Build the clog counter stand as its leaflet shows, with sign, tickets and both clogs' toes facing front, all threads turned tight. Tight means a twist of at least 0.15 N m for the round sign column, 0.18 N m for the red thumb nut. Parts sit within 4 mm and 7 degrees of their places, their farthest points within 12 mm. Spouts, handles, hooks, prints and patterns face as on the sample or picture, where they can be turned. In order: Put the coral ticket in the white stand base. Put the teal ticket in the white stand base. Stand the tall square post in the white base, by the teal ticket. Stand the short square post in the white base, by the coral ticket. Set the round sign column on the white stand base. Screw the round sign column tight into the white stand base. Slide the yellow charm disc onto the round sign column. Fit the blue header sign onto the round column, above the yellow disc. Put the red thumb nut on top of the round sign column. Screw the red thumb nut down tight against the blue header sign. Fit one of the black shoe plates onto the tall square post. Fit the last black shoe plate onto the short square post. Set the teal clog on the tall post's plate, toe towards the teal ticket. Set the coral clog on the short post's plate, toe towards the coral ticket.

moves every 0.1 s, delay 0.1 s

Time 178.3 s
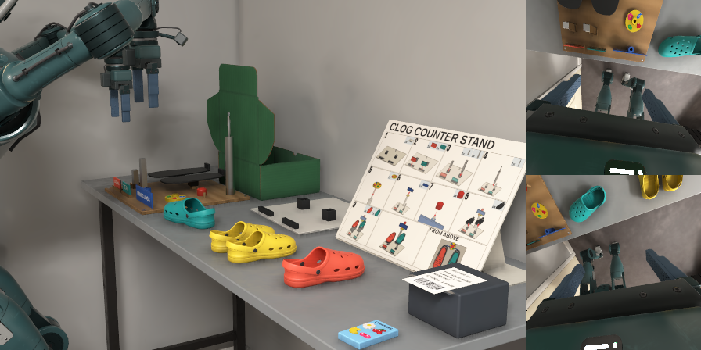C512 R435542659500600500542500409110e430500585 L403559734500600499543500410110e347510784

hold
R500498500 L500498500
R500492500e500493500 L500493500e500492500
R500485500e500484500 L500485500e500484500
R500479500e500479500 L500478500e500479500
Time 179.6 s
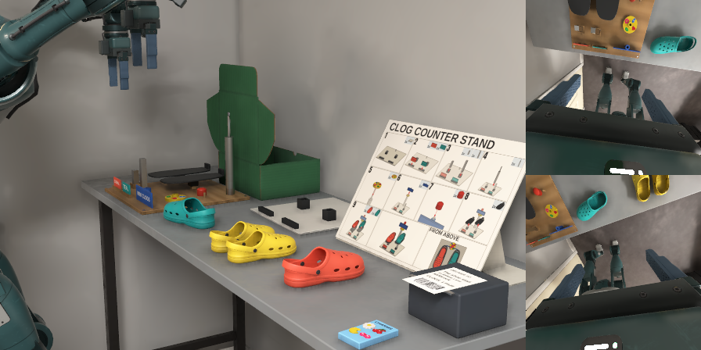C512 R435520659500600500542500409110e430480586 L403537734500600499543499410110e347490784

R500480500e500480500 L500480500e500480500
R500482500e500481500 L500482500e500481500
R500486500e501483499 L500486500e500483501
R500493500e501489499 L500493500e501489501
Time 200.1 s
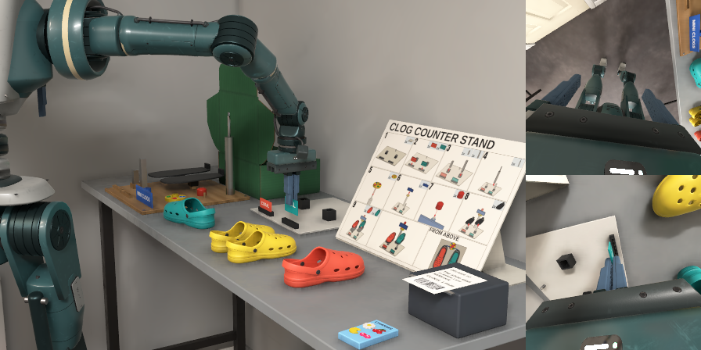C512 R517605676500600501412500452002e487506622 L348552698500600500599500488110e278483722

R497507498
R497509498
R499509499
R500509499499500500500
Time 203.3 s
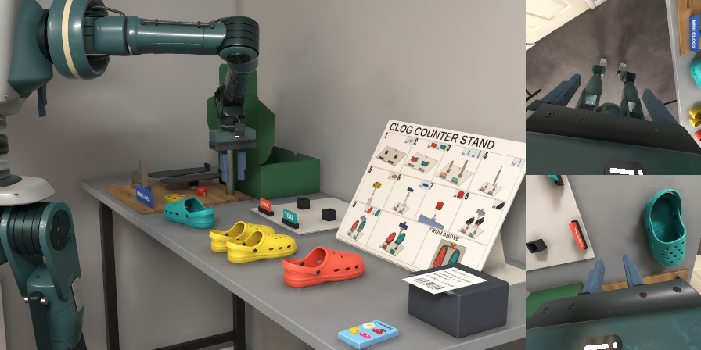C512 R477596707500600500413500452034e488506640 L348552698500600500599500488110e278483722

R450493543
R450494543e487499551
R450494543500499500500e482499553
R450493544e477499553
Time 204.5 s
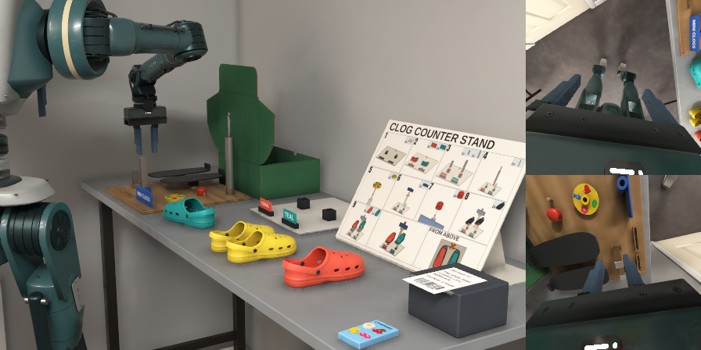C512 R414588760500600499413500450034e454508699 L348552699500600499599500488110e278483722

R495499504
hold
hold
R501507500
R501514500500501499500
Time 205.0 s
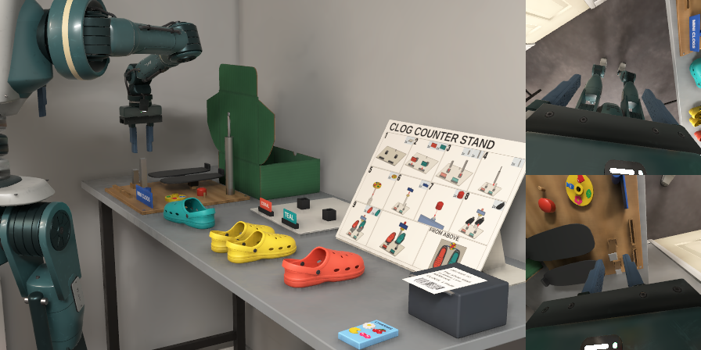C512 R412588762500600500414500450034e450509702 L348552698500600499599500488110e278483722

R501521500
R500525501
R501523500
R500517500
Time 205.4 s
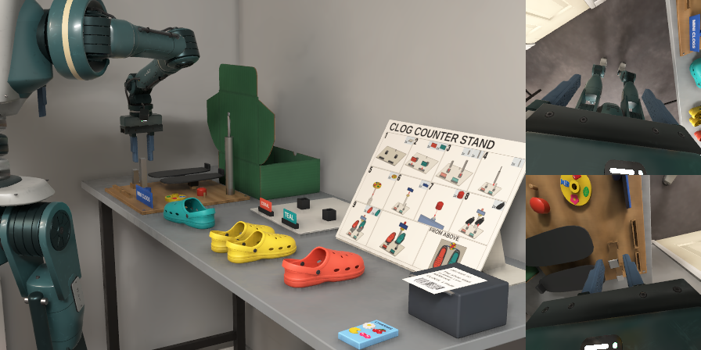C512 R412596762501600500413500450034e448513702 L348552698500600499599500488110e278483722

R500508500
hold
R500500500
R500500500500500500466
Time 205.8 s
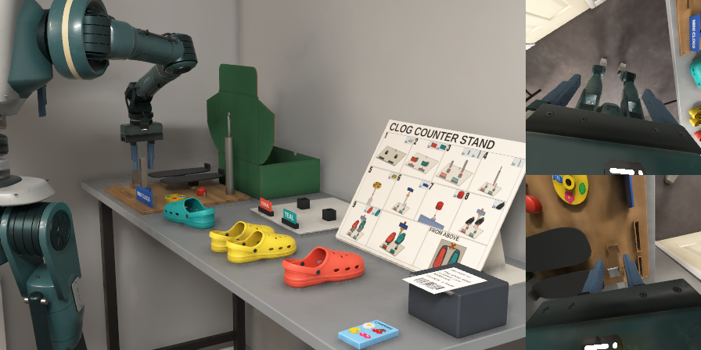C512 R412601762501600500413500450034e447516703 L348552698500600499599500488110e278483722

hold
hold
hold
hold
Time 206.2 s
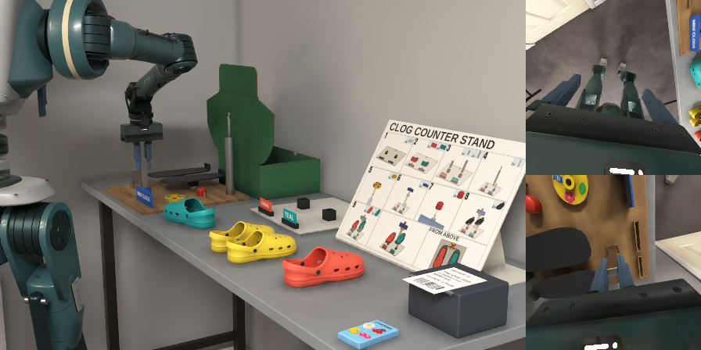C512 R412601762501600500413500450016e447516703 L348552698500600499599500488110e278483722

hold
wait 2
R501485499
R505470497
R521461488
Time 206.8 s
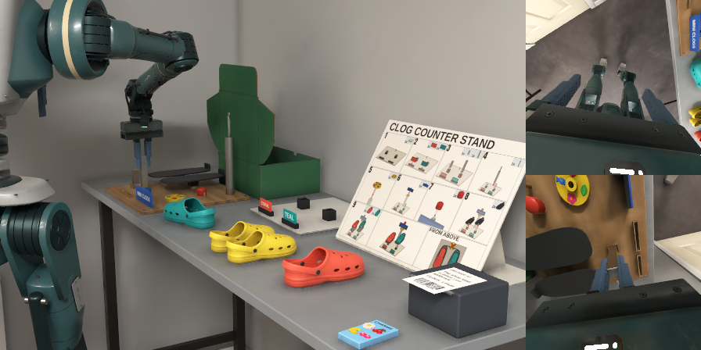C512 R413597762501600500413500450015e448515702 L348552699500600499599500488110e278483722

R537462477
R550468470
R555475467
R558480465e539485453
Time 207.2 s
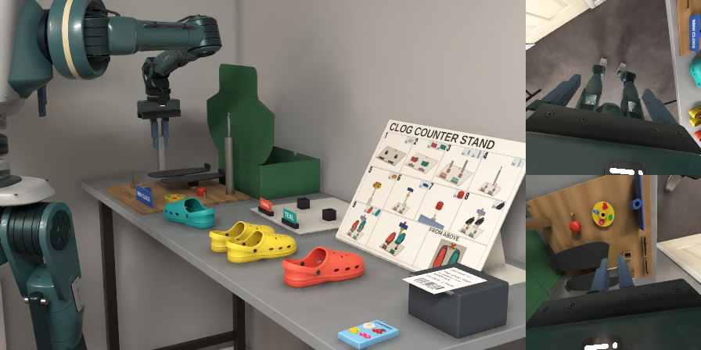C512 R430582752501600500413501450015e463505692 L348552698500600499599500488110e278483722

R558483465500501500500
R558484464
R559485464
R559484466
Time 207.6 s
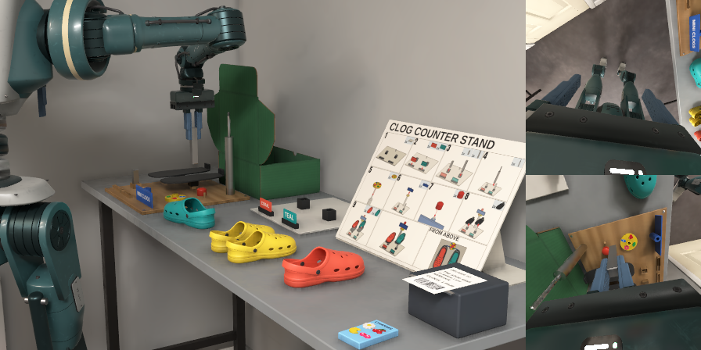C512 R455574737500600501413501451015e479501672 L348552698500600499599500488110e278483722

R558484466
R558485465
R559488465
R559496466500501500500
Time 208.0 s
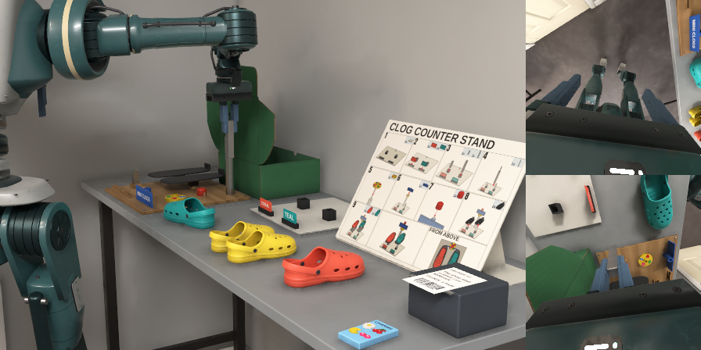C512 R480568723500600500413500451015e486501651 L348552698500600499599500488110e278483722

R559505465
R558514465
R557520467
R557523467
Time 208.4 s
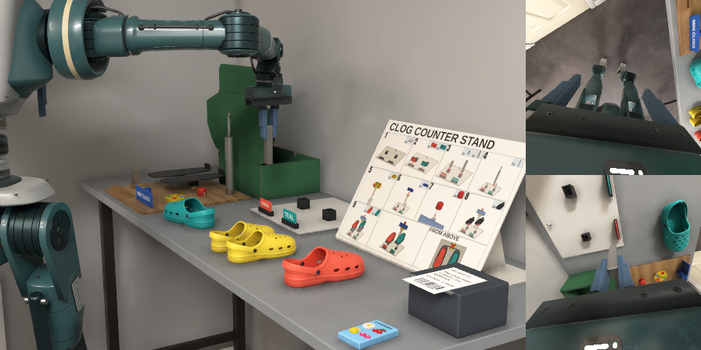C512 R506571708500600500412500452015e488503637 L348552698500600499599500488110e278483722

R556523467500501499500
R554525468
R551527470
R541525476e501502517
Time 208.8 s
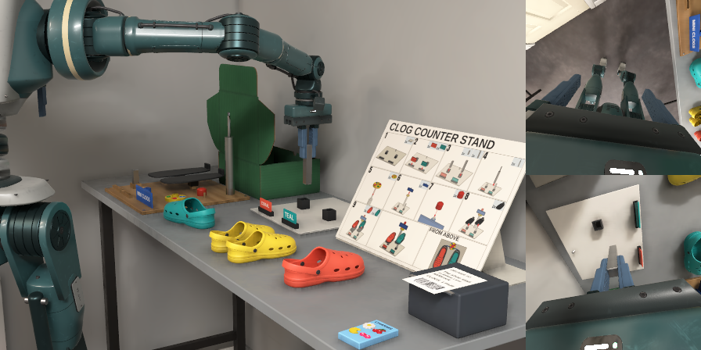C512 R530582694500600500412500453015e488505635 L348552698500600500599500488110e278483722

R529521484
R516511493
hold
R500500500
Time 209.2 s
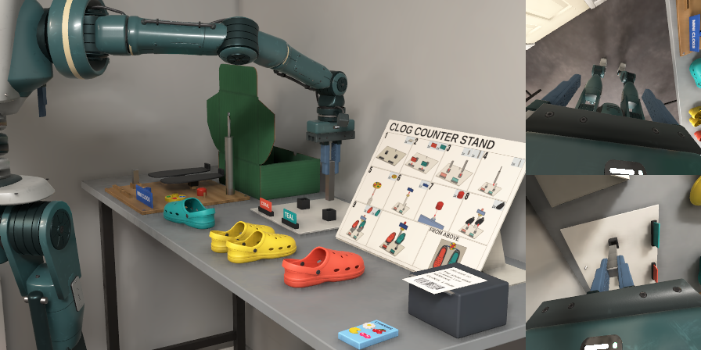C512 R541589688500600500412500453015e488507642 L348552699500600500599500488110e278483722

hold
hold
hold
R499505500499501500500
R499510501
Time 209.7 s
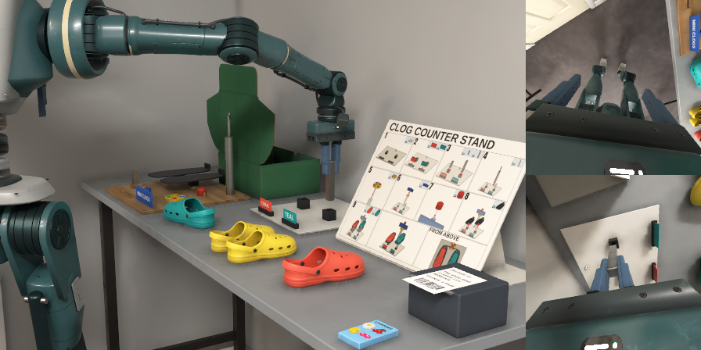C512 R541589688500600500412500453015e488507642 L348552698500600499599500488110e278483722

R499512501
R499512500499500500500
R500511500
R500509500
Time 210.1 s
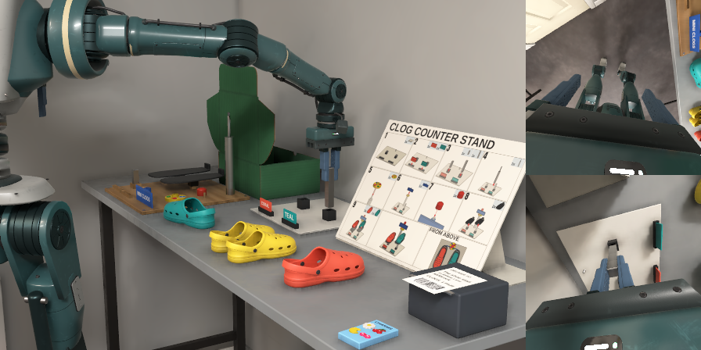C512 R540594688500600499412500453015e487508645 L348552698500600499599500488110e278483722

R500506499
hold
hold
R500501500500500500500
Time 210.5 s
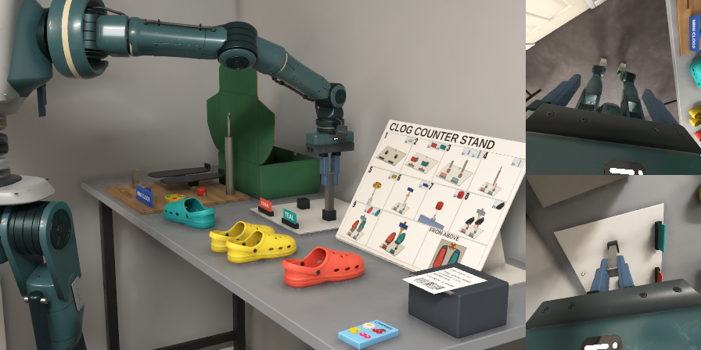C512 R540596688501600499412500453015e487509646 L348552698500600500599500488110e278483722

R500502500
R500508500
R500514500
R500518500
R500519500
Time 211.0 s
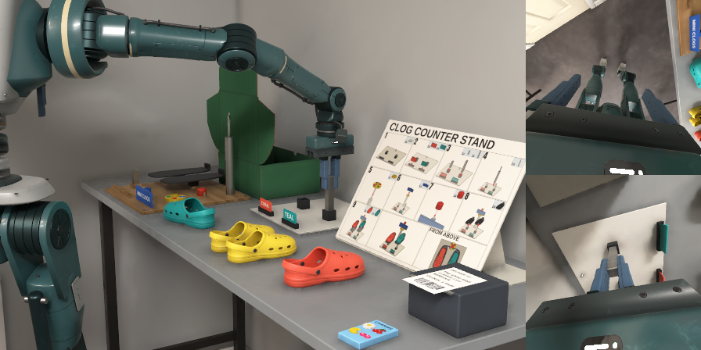C512 R540599688501600499411500453015e487511647 L348552698500600500599500488110e278483722

R500514500
hold
hold
hold
hold
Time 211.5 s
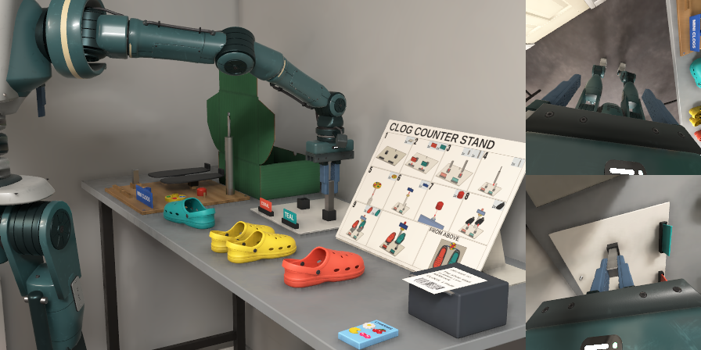C512 R540601688501600499411500454015e486513649 L348552698500600500599500488110e278483722

R499509500
R499510500
hold
R500511500
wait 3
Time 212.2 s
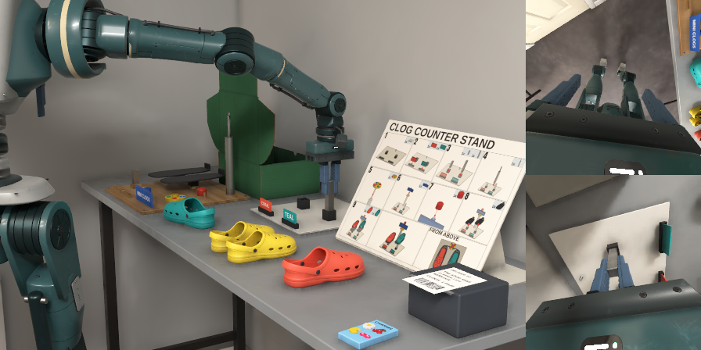C512 R540601688501600499411500454015e486513650 L347552698500600500599500488110e278483722

R499506500
R499502500499500500516
R499501500
hold
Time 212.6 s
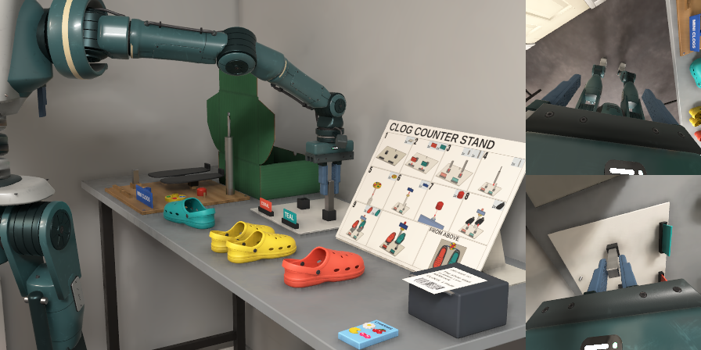C512 R540602688500600498411500454026e486512649 L348552698500600499599500488110e278483722

R500498499
hold
hold
hold
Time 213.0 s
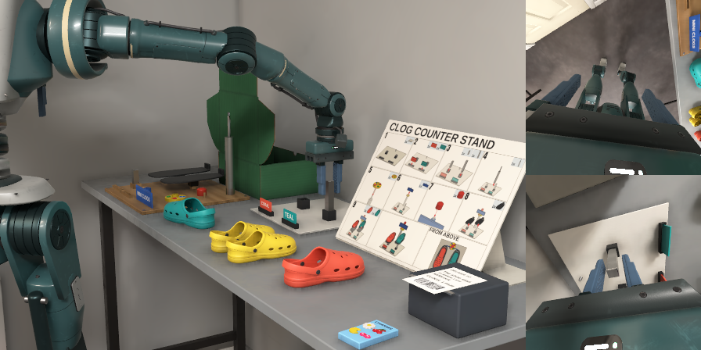C512 R540601688501600498411500454031e486512649 L348552698500600500599500488110e278483722

hold
R500485500
R497469502501499500500
R481462509502494500500
R464463516502489501503
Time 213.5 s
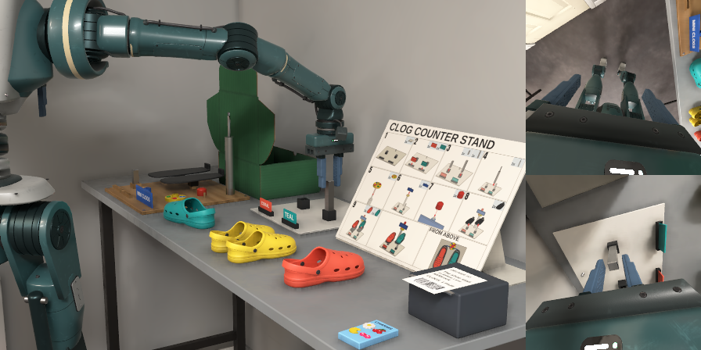C512 R540595688501600499412500453031e487509645 L348552699500600499599500488110e278483722

R451469523501485501500
R443479527500482500500
R438490529500480500500
R436499529500480500500
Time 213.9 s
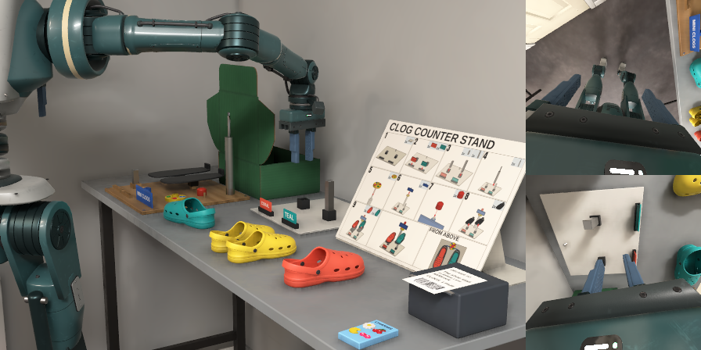C512 R521582697500600501423501436034e488504633 L348552698500600499599500488110e278483722

R435506529499480501500
R436509530499480501500
R436509530500480500500e499497530 Le499500500
R437509529500481500500e498495535
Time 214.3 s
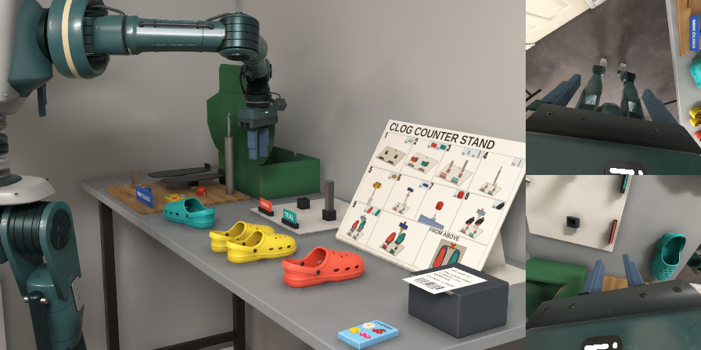C512 R493583709500600500446500416034e488505638 L348552698500600499599500488110e278483722

R437508529500481501500
R437510528500481501500
R437510530500480500500
R438510530500480500500e483501552
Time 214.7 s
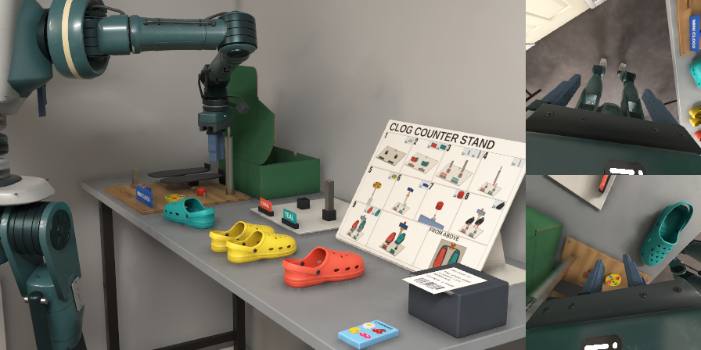C512 R466587722500600500472500404034e486504655 L348552698500600500599500488110e278483722

R438510531500481501500
R441509534501481500500
R446509541500481500500
R452509548500481500500
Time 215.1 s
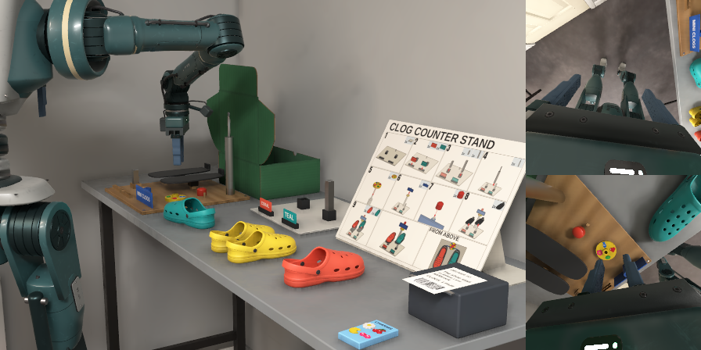C512 R439591735500600500501500400034e476505677 L348552698500600500599500488110e278483722

R456509553501481500500
R458509555501481500500
R460508554501482500500
R463508552501483500500
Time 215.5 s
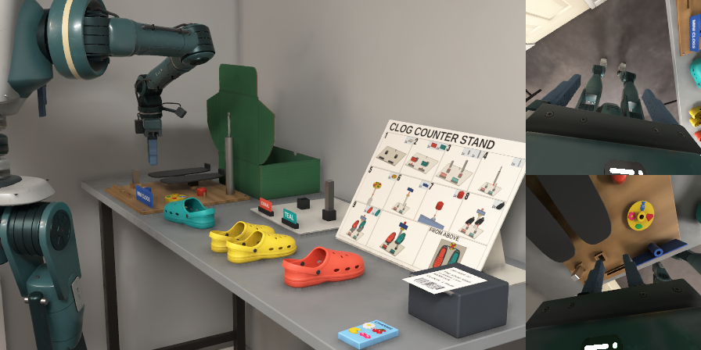C512 R419595757500600500529500404034e455511698 L348552698500600500599500488110e278483722

R469507544501485500500
R476505534501489500500
R487503520501494500500
R497501508
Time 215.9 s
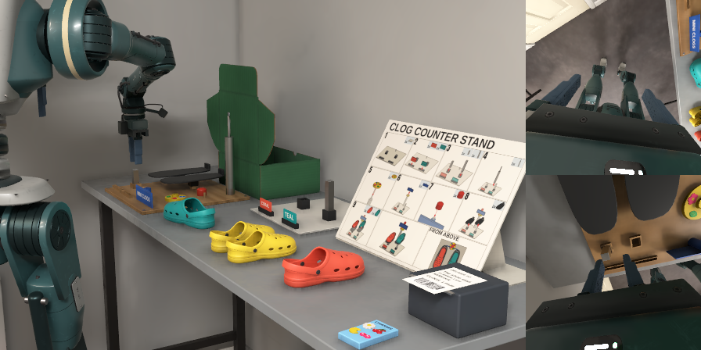C512 R404598775500600500549500413034e430518709 L348552699500600500599500488110e278483722

hold
hold
R501500500500500500500
hold
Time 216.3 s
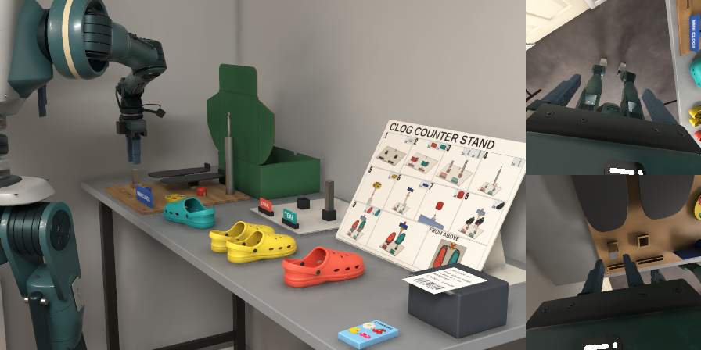C512 R403599777500600501550501414034e427519709 L348552698500600499599500488110e278483722

R500502500
R501507501
R501514501
R501521501
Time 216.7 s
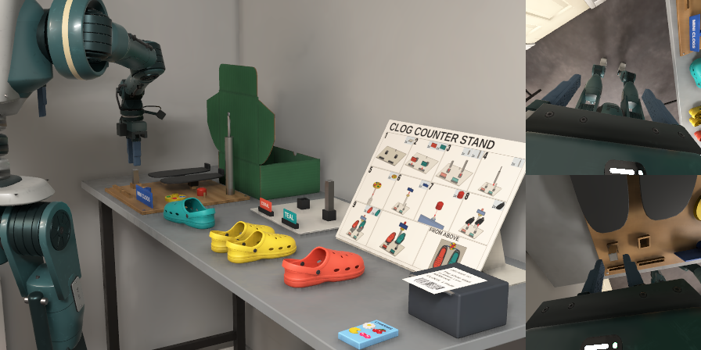C512 R403601777500600500550500414034e426520709 L348552698500600499599500488110e278483722

R501524500
R500520501
R500513501
R500506500
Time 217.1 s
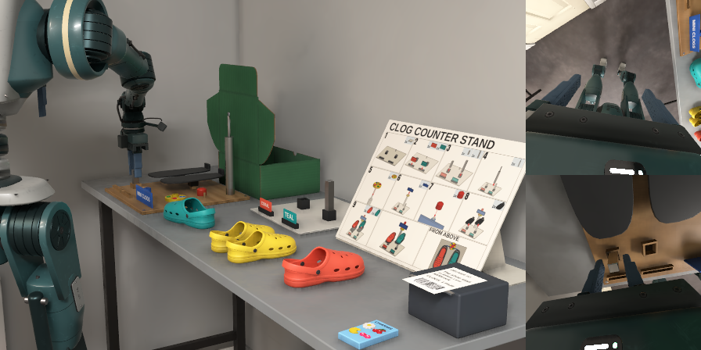C512 R404610777500600500550500414034e420526709 L348552698500600499599500488110e278483722

hold
hold
R501500500500500500466
R500500500
hold
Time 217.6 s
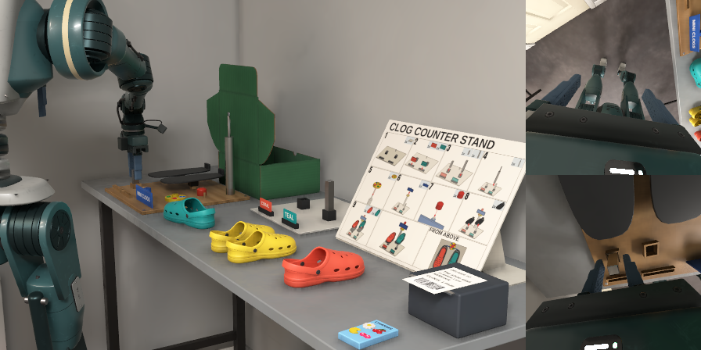C512 R404610777500600500550500414034e419527709 L348552698500600499599500488110e278483722

hold
hold
hold
hold
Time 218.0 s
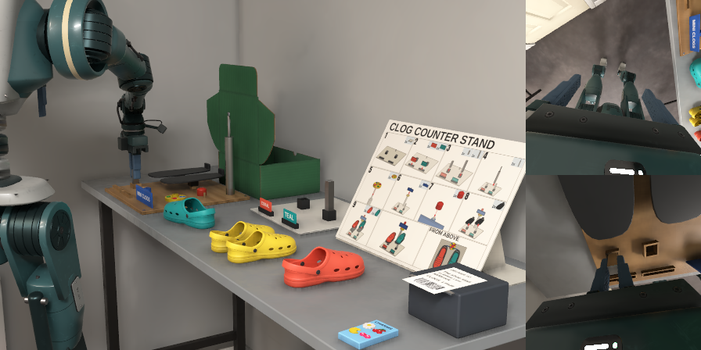C512 R404610777500600500550500414015e419527709 L348552698500600499599500488110e278483722

hold
R502485499
R506471496500501500500
R518465487
R529468476499502500500e557469488
